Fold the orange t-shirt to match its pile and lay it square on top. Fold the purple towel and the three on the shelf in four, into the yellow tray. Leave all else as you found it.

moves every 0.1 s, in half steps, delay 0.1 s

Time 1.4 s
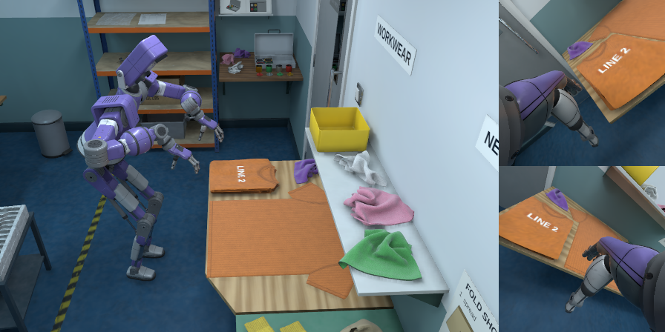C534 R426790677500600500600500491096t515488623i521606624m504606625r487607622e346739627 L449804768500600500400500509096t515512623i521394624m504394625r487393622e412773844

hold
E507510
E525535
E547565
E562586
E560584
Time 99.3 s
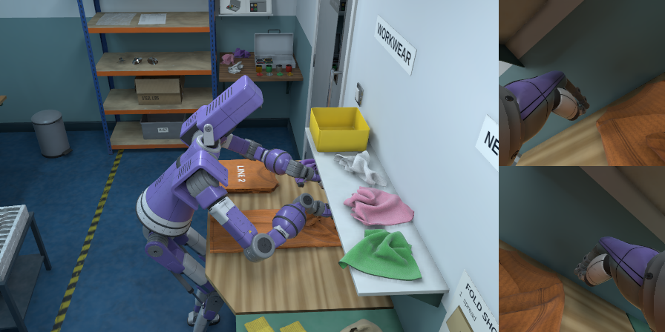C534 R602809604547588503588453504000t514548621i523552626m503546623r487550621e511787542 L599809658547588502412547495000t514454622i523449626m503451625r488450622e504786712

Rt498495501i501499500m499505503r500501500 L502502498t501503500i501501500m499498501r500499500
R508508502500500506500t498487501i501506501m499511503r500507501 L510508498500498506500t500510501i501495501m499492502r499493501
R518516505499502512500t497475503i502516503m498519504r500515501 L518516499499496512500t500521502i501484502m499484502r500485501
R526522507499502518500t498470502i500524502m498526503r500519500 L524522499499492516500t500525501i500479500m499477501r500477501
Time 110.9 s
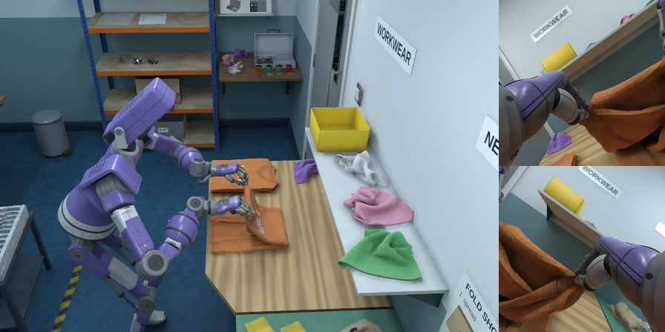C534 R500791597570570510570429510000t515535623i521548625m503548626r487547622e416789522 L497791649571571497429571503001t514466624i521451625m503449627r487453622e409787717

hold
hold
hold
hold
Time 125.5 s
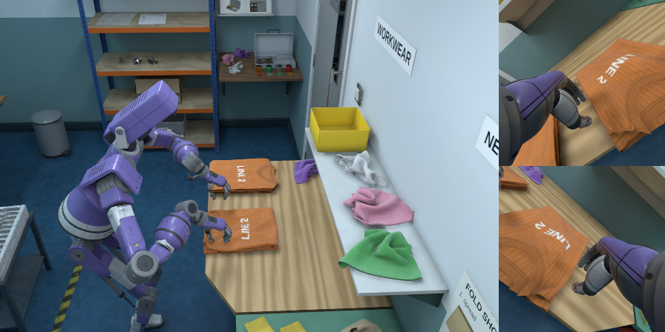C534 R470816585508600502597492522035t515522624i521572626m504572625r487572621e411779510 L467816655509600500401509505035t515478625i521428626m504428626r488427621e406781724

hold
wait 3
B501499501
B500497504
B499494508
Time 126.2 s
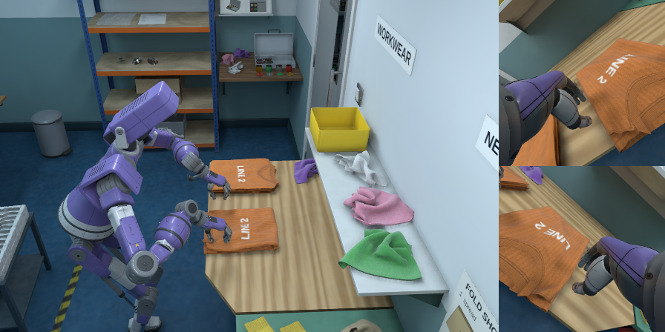C534 R470815585508600502597492522035t515522624i521572626m504572625r487572621e411779510 L467816655509600499401509504035t515478625i521428626m504428626r488427621e406781724

B498490513
B497485517
B496481522
L500498498 B496478526
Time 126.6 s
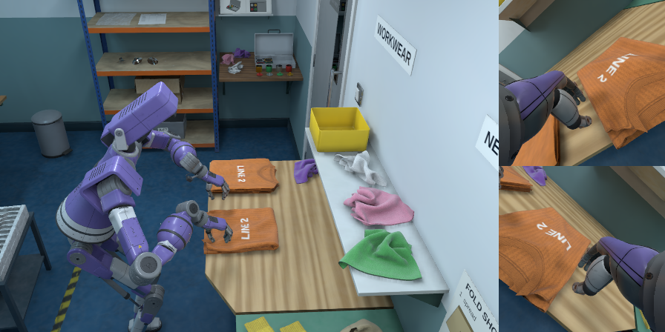C534 R471816585508600502596492526035t515522624i521572626m504572625r487572621e414779508 L465816655509600500400509500035t515478625i521428626m504428626r488427621e402781722

B495476530
B495472535
B494469538
B494467541
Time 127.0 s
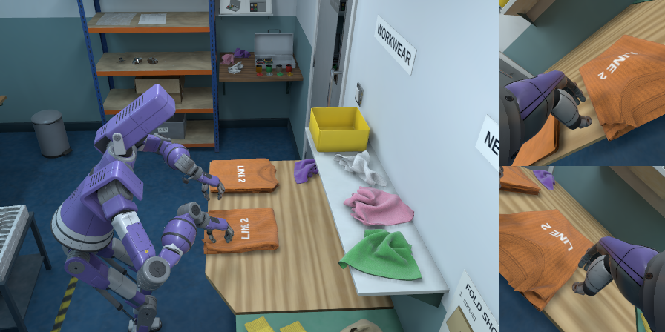C534 R472815585508600502594492534035t515522624i521572626m504572625r487572621e422779503 L460816653509600501401509491035t515478625i521428626m504428626r488427621e391781715

B494465542
B494463545
B493461548
B493461548
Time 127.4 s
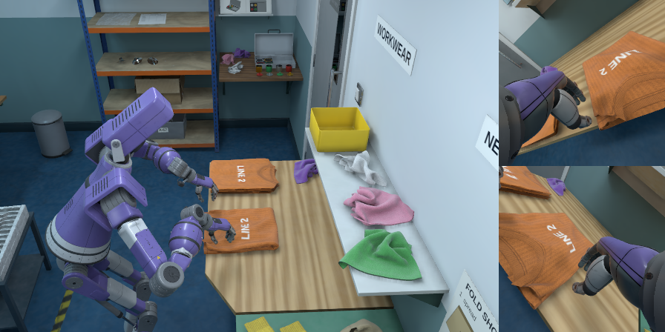C534 R474816584507600504588492546035t515522624i521572626m504572625r487572621e434779497 L453816651509600502403509479035t515478625i521428626m504428626r488427621e377781703

B493460549
B494459550
B493458551
B493460549
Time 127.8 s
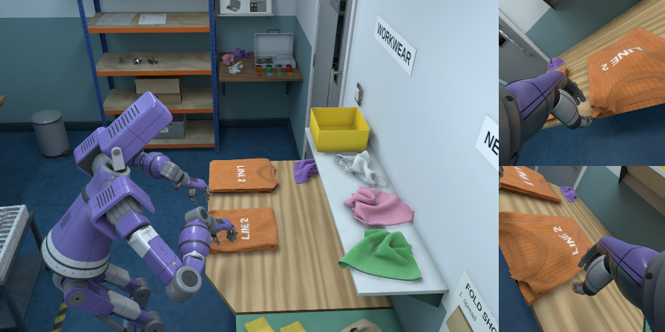C534 R476815584507600505581492558035t515522624i521572626m504572625r487572621e449779492 L445816647509600503407509465035t515478625i521428626m504428626r488427621e363781688

B493460549
B494462547
B494463546
B494465543
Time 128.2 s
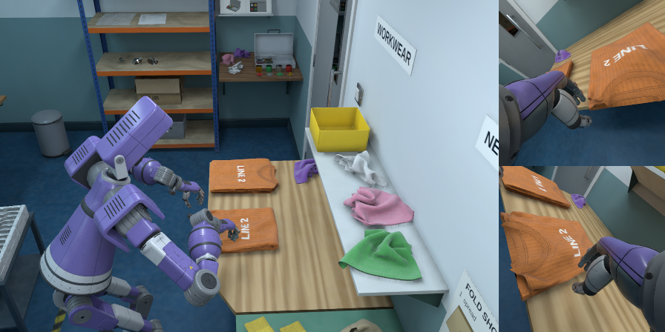C534 R478815583506600506572492569035t515522624i521572626m504572625r487572621e464779489 L439816641508600504413509452035t515478625i521428626m504428626r488427621e351781671

B494466542
B494469538
B494471535
B495474531
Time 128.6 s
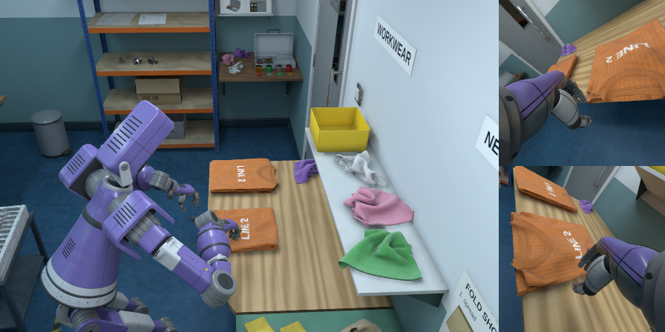C534 R479816584505600506563492577035t515522624i521572626m504572625r487572621e477779488 L434816637508600505419509442035t515478625i521428626m504428626r488427621e344781656

B496478527
B497481523
B497485519
B497488515
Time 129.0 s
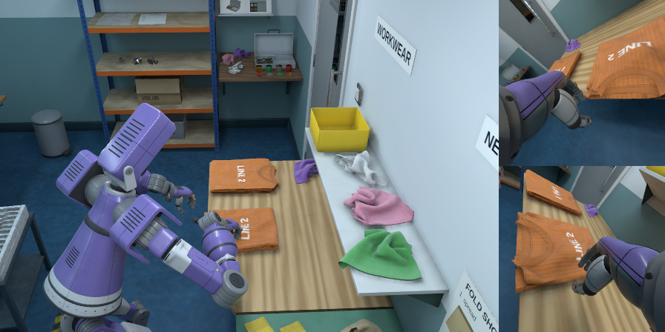C534 R481816584505600507557492581035t515522624i521572626m504572625r487572621e486779488 L431816633507600506423509436035t515478625i521428626m504428626r488427621e339781645

B498493509
B499496505
hold
hold
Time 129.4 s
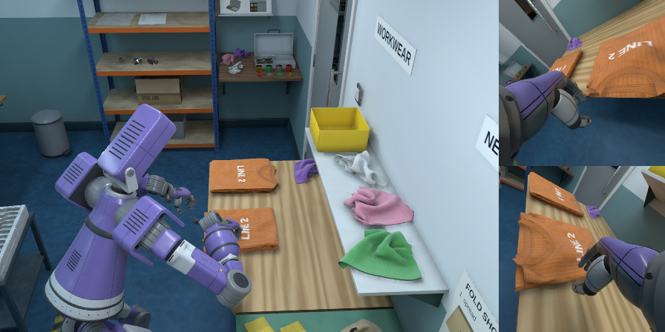C534 R481816584505600507555492583035t515522624i521572626m504572625r487572621e489779489 L430816632507600506425509435035t515478625i521428626m504428626r488427621e338781640

hold
R496502501500494500500t500499500i500501500m500501500r500501500 L507502504500502500500
R493504504500488500500t500495500i500505500m500505500r500505500 L515504507t500505500i500495500m500495500r500495500
R490504504501482499500 L522504509499504501500
